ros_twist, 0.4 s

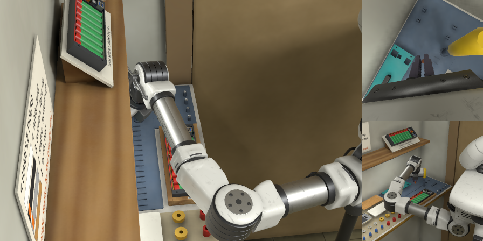R 705 -401 52, 24 -42 -88, -85 -52 1, 9. Camera 899 635 1021, -23 -69 -68, -95 32 0

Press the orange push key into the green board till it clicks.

twist: {linear: {x: -0.137, y: 0.067, z: 0.024}, angular: {x: 0.07, y: 0.02, z: 0.91}}
gripper: {position: 0.008}
